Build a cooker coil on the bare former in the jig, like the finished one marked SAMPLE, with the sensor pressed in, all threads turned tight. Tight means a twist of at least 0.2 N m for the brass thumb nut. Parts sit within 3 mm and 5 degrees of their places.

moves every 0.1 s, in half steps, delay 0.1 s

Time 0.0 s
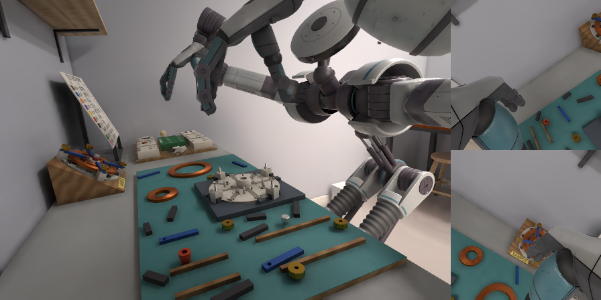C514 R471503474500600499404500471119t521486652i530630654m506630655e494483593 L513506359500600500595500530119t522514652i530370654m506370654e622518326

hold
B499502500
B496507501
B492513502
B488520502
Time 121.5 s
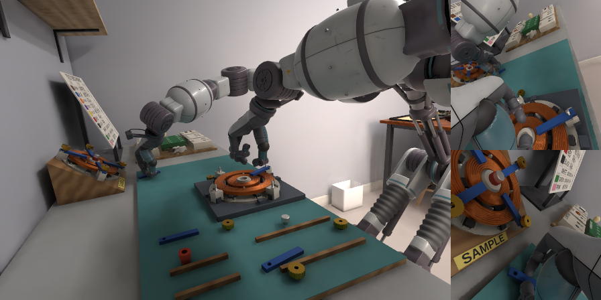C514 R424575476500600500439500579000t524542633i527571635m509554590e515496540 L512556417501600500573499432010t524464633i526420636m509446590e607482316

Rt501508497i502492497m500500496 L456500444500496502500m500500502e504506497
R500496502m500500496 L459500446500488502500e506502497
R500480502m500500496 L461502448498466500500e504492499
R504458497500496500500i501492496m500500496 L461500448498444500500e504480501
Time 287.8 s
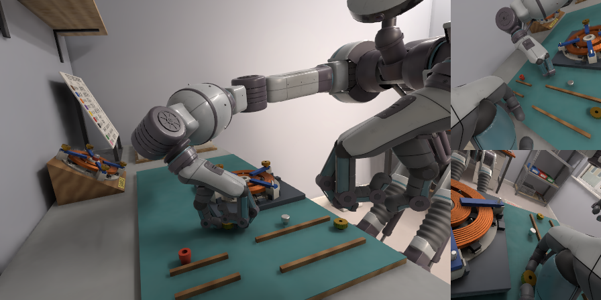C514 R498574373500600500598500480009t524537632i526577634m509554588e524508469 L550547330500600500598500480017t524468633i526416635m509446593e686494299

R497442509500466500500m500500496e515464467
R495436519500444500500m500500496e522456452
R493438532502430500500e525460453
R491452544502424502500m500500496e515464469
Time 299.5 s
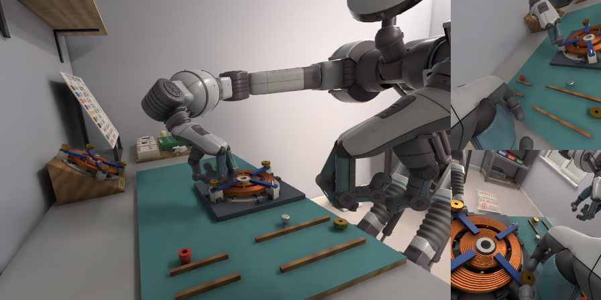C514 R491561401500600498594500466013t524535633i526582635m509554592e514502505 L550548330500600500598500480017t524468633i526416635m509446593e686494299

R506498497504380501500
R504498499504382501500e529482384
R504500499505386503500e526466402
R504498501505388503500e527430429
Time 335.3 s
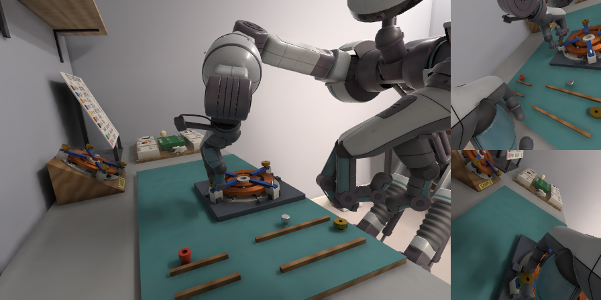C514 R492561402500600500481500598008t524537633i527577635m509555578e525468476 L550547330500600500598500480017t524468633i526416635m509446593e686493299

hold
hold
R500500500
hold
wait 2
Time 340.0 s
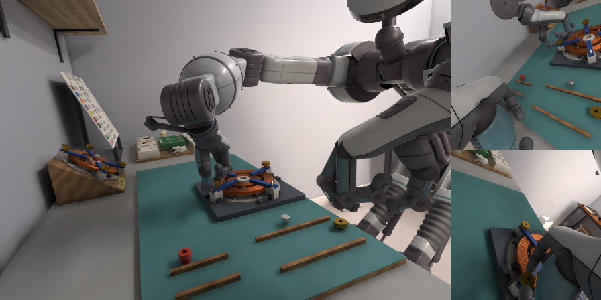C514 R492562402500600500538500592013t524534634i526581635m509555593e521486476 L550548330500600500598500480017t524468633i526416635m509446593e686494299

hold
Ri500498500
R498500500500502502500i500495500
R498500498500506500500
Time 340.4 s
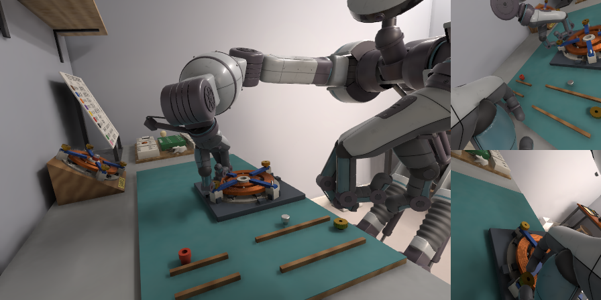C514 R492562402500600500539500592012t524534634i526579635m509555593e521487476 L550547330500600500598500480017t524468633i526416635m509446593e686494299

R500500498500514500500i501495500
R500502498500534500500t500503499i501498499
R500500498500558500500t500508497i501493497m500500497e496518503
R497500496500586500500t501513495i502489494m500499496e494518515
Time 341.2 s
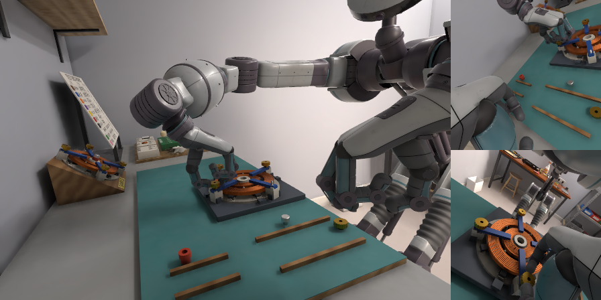C514 R491562401498600501599501512008t524538633i526577635m509554587e517493488 L550548330500600500598500480017t524468633i526416635m509446593e686493299

R496500499498622498500m500500496e475492632
R494502499498622498500m500500496
R494500501496620499500e491470639
R496500503496610501500m500500496
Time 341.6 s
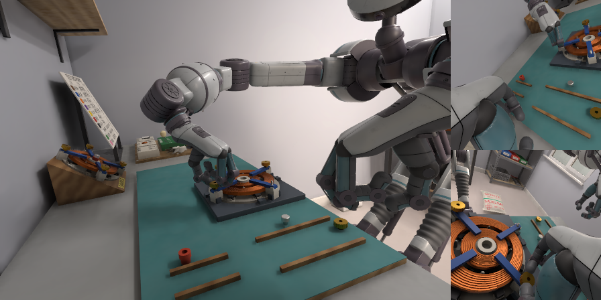C514 R491562401499600503573502432008t524538633i526577635m509554582e514489514 L550547330500600500598500480017t524468633i526416635m509446593e686493299

R496500503496602501500e508440598 Le500502500
R496502503496592501500
R498502502496580501500m500502499e519414543
R498502502496572501500e526394512
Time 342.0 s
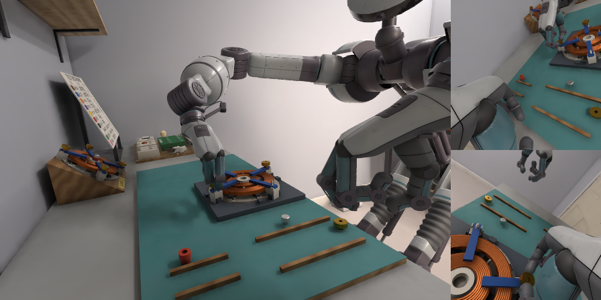C514 R490562401500600502515502401008t524537633i526577635m509555579e516474528 L550547330500600500598500480017t524468633i526416635m509446593e686493299

R498502502498566502500
R498502502498550502500
R498502502498536502500
R498502502500528500500e536418449
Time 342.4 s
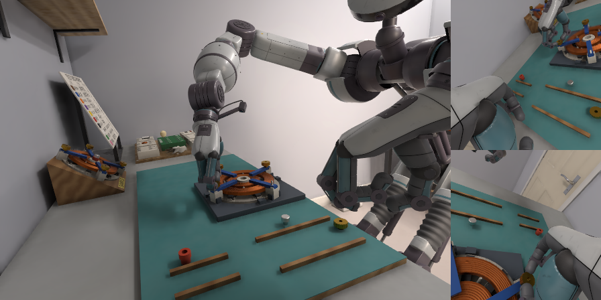C514 R490561401500600500477500403009t524537633i526577635m509556579e523452522 L550548329500600500598500480017t524468633i526416635m509446593e686493299

R498502502500526500500t502509497i502490496m500500499
R498502502500526502500t502507498i502492497e542426436
R496502503500526502500t502508497i502491496e540436439
R499502504502526500500t502510496i502489495e531456454
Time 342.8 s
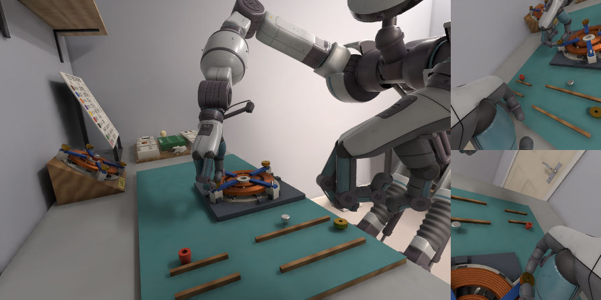C514 R490561402500600500459500409009t524537633i527577635m509556578e531437510 L550547330500600500598500480017t524468633i526416635m509446593e686493299

R499502504502528500500t501508497i501491496e520474472
R499502504500528500500t501510496i501489495e512486484
R499502504500534502500t501511496i501488494e500500498
R499502504502542502500t502512495i502487493e483522519
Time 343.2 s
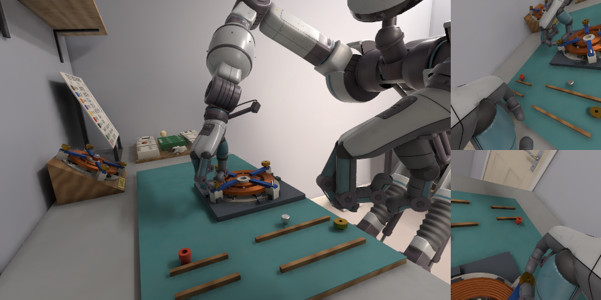C514 R491561402501600500441501420009t524537633i526577635m509556578e534434506 L550548329500600500598500480017t524468633i526416635m509446593e686493299

R499502504500546502500m500500501e471542533
R499502504500546502500e472544527
R499502504500548502500i502487494
R501502504500570502500e501504459
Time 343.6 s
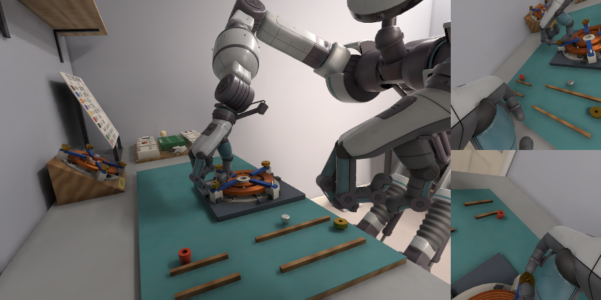C514 R490561402500600500417500444009t525537633i526577635m509556579e529440510 L550547330500600500598500480017t524468633i526416635m509446593e686494299

R503502504500598502500e516492416
R504502501502612502500e521494395
R504502499502610502500
R504502497502606502500e491552422
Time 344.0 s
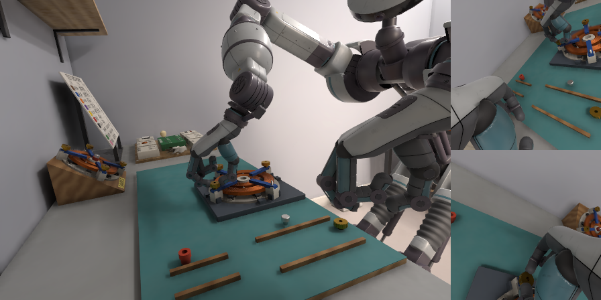C514 R491561402500600499401500514009t524537633i526576635m509556579e532440493 L550547329500600500598500480017t524468633i526416635m509446593e686493299

R504502497504606501500e462602452
R504502499504600499500e459612460
R504502499504584497500e470594468
R504502497504562499500
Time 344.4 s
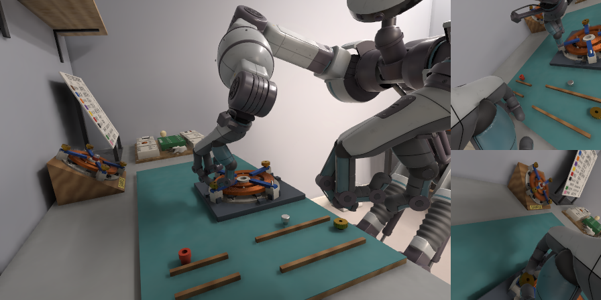C514 R491561402499600499433500574009t522537633i526576635m509556579e525459485 L550548330500600500598500480017t524468633i526416635m509446593e686493299

R504502497504532499500
hold
R500500502500494500500
R500500502498494500500
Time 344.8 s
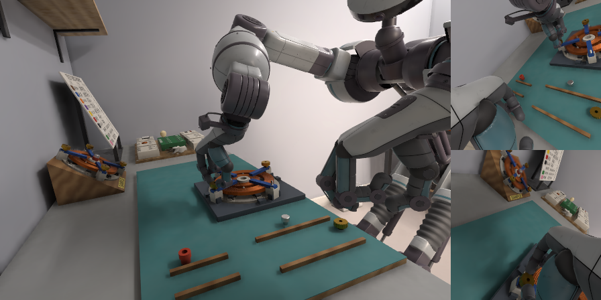C514 R491561402499600500442499582009t522537633i526576635m509556579e525462483 L550547330500600500598500480017t524468633i526416635m509446593e686493299

hold
hold
hold
R502502498502510498500t505514495i503487493
R502502498502522498500t505515495i503486493
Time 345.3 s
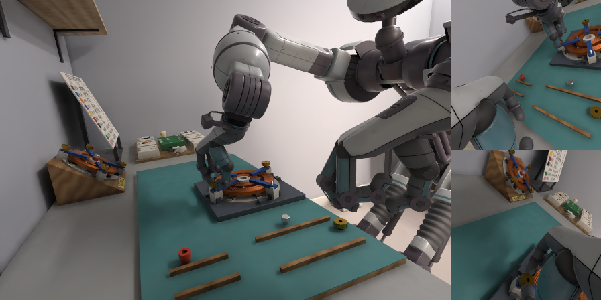C514 R491561402499600499442500581009t522537633i526576635m509556579e525462483 L550548330500600500598500480017t524468633i526416635m509446593e686493299

R502504498502534498500t505515494
R502504498502540498500t506515494e504518475
R502504498502544500500
R501504496500546500500
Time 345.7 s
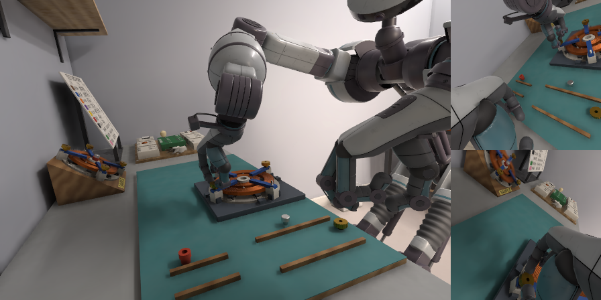C514 R492561402500600500462500593009t522537633i528576635m509556579e525466478 L550547330500600500598500480017t524468633i526416635m509446593e686493299

R500504498500538500500
R500504498502528500500
R499504496502516500500
hold
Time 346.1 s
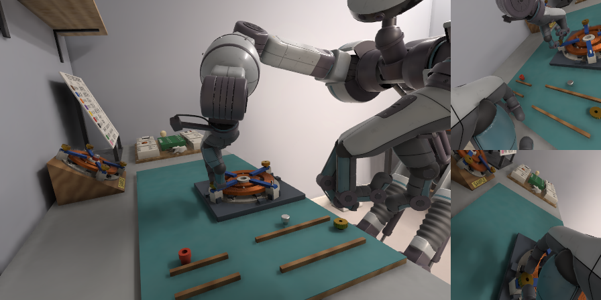C514 R492561402500600500485500599008t521537633i528576635m509556579e525469476 L550547330500600500598500480017t524468633i526416635m509446593e686493299

R498504498
hold
R500502498500500500500t509515494
hold
R498502498
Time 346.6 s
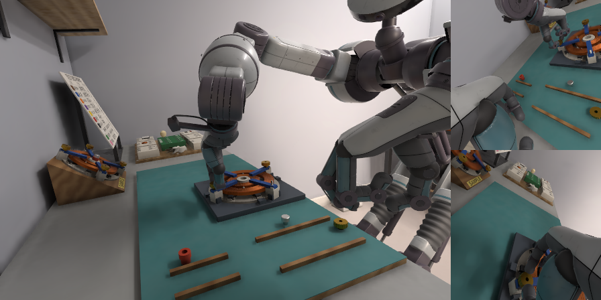C514 R492561402500600500486500599008t521538633i528576635m509556579e525469476 L550547330500600500598500480017t524468633i526416635m509446593e686493299

hold
Rt507513495i501488494
R498502498500496500500t503505498i500495498
R496502499500490498500t500499500i501500500
R496504499500470498500i501501500
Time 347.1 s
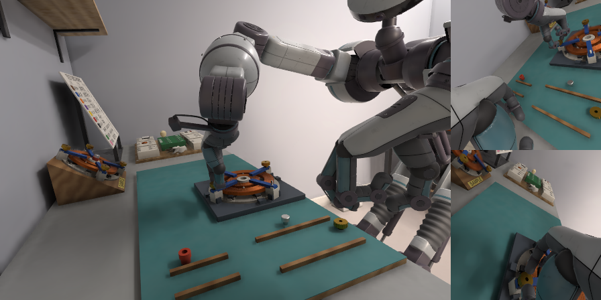C514 R492561402500600500483500599008t521537633i527576635m509556579e525468476 L550547330500600500598500480017t524468633i526416635m509446593e686493299

R496504499500448500500t500499500
R498504500500422500500t501499500i500501500e497464541
R498502502500400498500t500497500i499502499e485474569
R499500504498390498500t500496500e476488597
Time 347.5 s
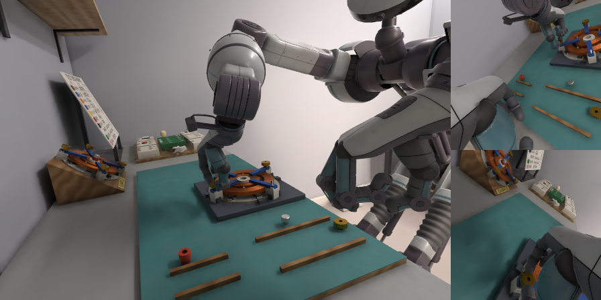C514 R491562402501600501443500582011t522536633i528579636m509556579e524463485 L550548329500600500598500480017t524468633i526416635m509446593e686493299

R497500505496388499500i500502499e467514617
R498498502496404501500t500500501i500501500m500500501
R498500502496428501500t501502501i499501501m500499506
R500500500498458500500t502502500m500500507
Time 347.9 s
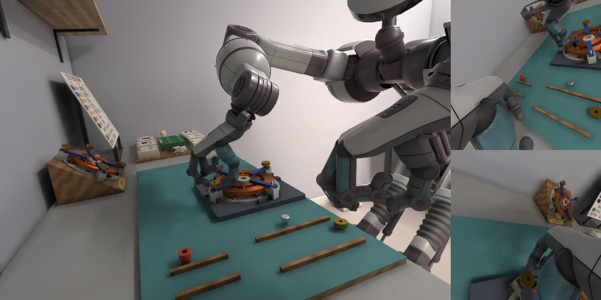C514 R491561403501600501403500524015t521533633i527581635m509556579e519465504 L550547330500600500598500480017t524468633i526416635m509446593e686493299

R500500498498482500500t502501500m500500507
Rm500500507
R500500500t501500500m500499506
Rm500499505
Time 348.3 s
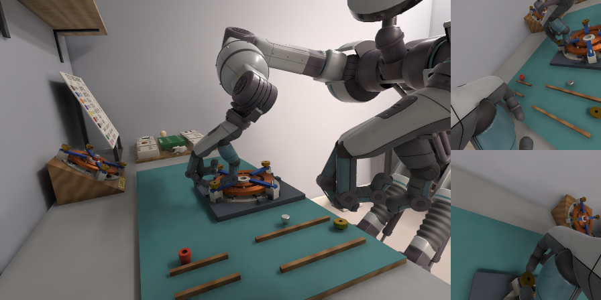C514 R491562402500600501401500511014t523534633i526581636m509555589e519465507 L550548329500600500598500480017t524468633i526416635m509446593e686493299

hold
hold
hold
R500500502
hold
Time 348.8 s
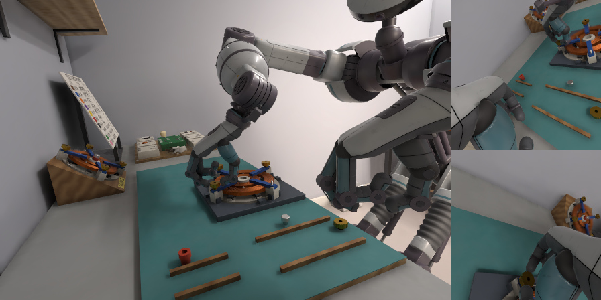C514 R491562403500600500401500511013t524534633i526581636m509555593e519465507 L550548330500600500598500480017t524468633i526416635m509446593e686493299

hold
hold
R500498498t500503500i500497500
R499498496t500505500i500495500
Ri500495500
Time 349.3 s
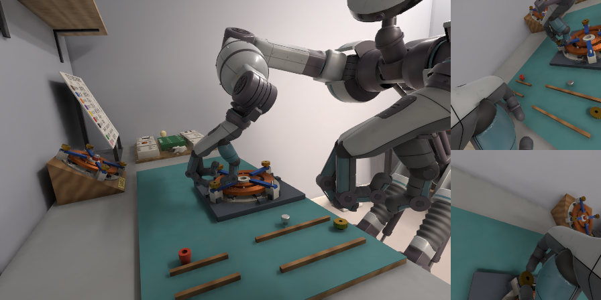C514 R491561403500600500401500511011t524535633i526580636m509555593e519465507 L550547330500600500598500480017t524468633i526416635m509446593e686493299

Rt501499499i500499499
Rt501505498i501494497m500500498
R500502500500502500500t502511495i502489494m500499496
R500500500500512500500t502515494i503485493
R500500500500522500500m500500496
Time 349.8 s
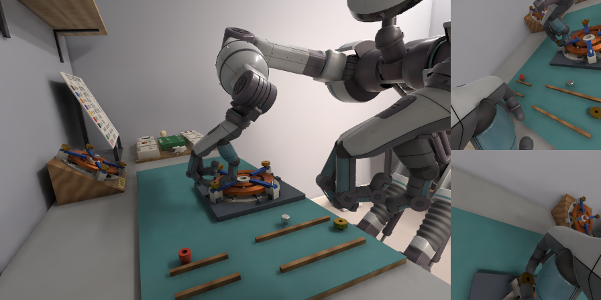C514 R491561402500600500401500512008t524537633i526577635m509554590e519465507 L550547330500600500598500480017t524468633i526416635m509446593e686493299

R502500498500536500500t502515494m500500496
R502500498500546500500i502486493m500500496e506504450
R502502500502552502500t504515493m500500496
R502502500502554502500m500500496
